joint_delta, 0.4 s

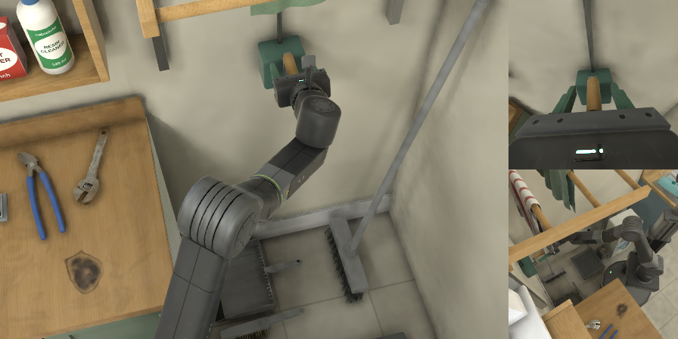R joints 89 45 71 -91 -41 -107, 214 -749 1031, 66 -66 -35, -71 -71 0, 65. Torso joints 335. Camera -271 96 2170, 31 -43 -85, -85 -53 -4

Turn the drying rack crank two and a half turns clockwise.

R546445597522460441545
